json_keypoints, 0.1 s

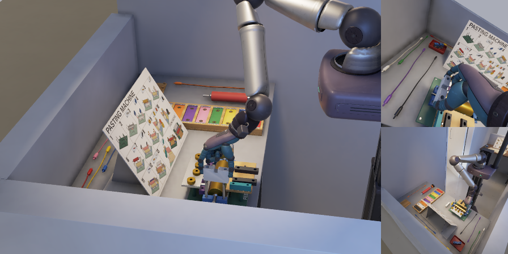R 432 155 157, 0 22 -98, 100 -4 -1, 49, tips 16 3 125, 16 87 126, 6 45 63, -10 42 56, -22 41 51. Base. Camera 221 1437 1156, 18 -82 -54, -98 -20 -3
{"arm": {"points": [431.5, 128.6, 273.9, 397.6, 156.4, 157.0, 466.1, 153.3, 156.6], "thumb": [16.4, 2.6, 124.7], "index": [15.6, 87.5, 125.6], "middle": [6.3, 44.8, 62.9], "ring": [-9.7, 42.5, 56.1], "little": [-21.9, 41.3, 50.7]}, "base": [0.0, 0.0, 0.000]}

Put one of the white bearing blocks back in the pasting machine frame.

{"arm": {"points": [436.0, 132.6, 271.3, 406.6, 158.4, 154.7, 460.4, 159.8, 153.9], "thumb": [17.4, 30.6, 122.7], "index": [16.6, 60.4, 122.6], "ring": [-9.8, 42.7, 56.0], "little": [-21.6, 41.3, 50.6]}}
